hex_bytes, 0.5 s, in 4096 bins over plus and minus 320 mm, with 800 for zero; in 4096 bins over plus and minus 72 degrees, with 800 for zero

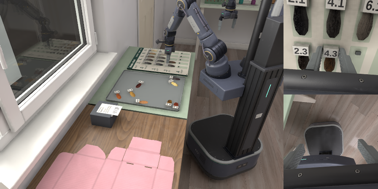R 627 574 1680, 0 100 0, 94 0 35, 110. L 198 788 1570, 0 100 0, 24 0 97, 34. Base. Camera 815, 0 58 82, 100 0 0

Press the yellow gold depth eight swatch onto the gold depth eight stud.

8008008008008008000008187CC7158017FE81C9D7800800800
